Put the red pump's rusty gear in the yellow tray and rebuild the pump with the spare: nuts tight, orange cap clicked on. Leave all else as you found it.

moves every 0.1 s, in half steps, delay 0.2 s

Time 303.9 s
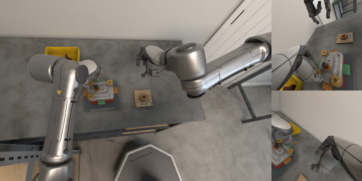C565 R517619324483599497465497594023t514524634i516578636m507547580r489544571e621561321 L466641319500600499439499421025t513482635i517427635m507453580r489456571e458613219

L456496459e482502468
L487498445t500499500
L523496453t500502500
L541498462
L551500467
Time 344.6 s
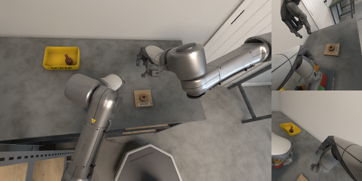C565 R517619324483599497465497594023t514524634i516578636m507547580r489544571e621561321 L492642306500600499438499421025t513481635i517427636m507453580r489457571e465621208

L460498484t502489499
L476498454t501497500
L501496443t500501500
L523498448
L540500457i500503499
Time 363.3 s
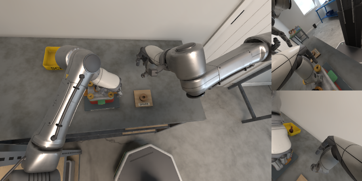C565 R517619324483599497465497594023t514524634i516578636m507547580r489544571e621561321 L488643304501600499400501507026t514478634i516420636m507453580r489457571e450604225

L503498500501428502500
L502498496500418500500
L502498496500416500500
L503498497501416502500e551550443
L502498499501432502500
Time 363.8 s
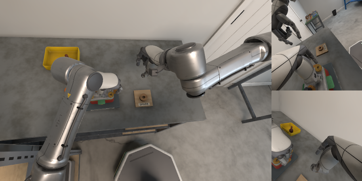C565 R517619324483599497465497594023t514524634i516578636m507547580r489544571e622561321 L488643305500600499413500451026t514478634i516420636m507453580r489457571e454613212

L502498499503464500500
hold
hold
hold
hold
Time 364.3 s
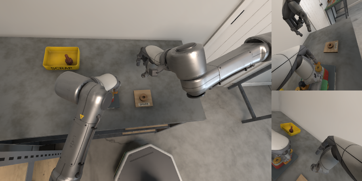C565 R517619324483599497465497594023t514524634i516578636m507547580r489544571e621561321 L488643305500600500432500427026t514478634i516420636m507453580r489457571e461619206

L503498497
hold
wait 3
L502500499
hold
hold
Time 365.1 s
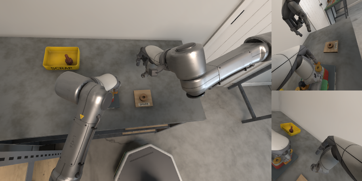C565 R517619324483599497465497594023t514524634i516578636m507547580r489544571e621561321 L488643305500600500432500427026t514478634i516420636m507453580r489457571e461619206

hold
Lt500497500i500504500
Lt501494500i500508500
Lt501491500i500511500
Lt502489500i501511500
L503498500t501490500i500506500
Lt501497500i500501499
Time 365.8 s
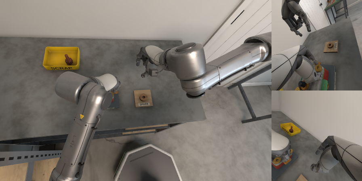C565 R517619324483599497465497594023t514524634i516578636m507547580r489544571e621561321 L488643305500600500432500427013t515470634i516430636m507453580r489457571e461619206

Lt500501500i500503500
Lt502479492i504524491m500501498r500500498
Lt505458479i509543477m500500496r500500497
Lt509447466i513551462r500500497
Lt507451470i511547467m500500497r500500497
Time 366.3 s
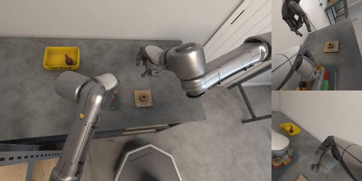C565 R517619324483599497465497594022t514524634i516578636m507547580r489544571e621561321 L488643305500600500432500427004t516465633i517437635m507453578r489456570e461619206

Lt507454473i511546469m500500497r500500497
L509498495500512500500t505458476i510546471m500500497r500500497
L512498495498530501500t505461479i510544473m500500497r500500497
L516498491497544500500t504467483i509539478m500500497r500499497
L518496487499550498500t503473486i507534482m500500497r500499497
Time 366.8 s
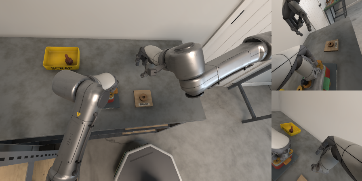C565 R516619325484599497465497594022t514524634i516578636m507547580r489544571e621561321 L486643306499600501426500433000t517458631i517437634m507452573r489456565e458617208

L521496482499542498500t501483492i504519490m500500497r500499497
L518496484t500490496i502512494m500500497
Lt499496500i501506498m500499497r500499498
Lt499500501i501502500
L515498484499502498500t499501501i500498501r500498499
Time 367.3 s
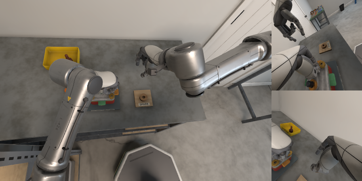C565 R517619325483599497465497594023t514524634i516578636m507547580r489544571e622561321 L486643307499600501411500454000t518453630i519446632m507452569r489455561e453612213

Lt498503501i499496501
Lt499504501i499494501m500500501r500500501
Lt499504501i499495501m499501503r500501503e527518506
L515500490t499504501i499496501m499501505r500502504e559536513
Lm499501506r500501504e582544518
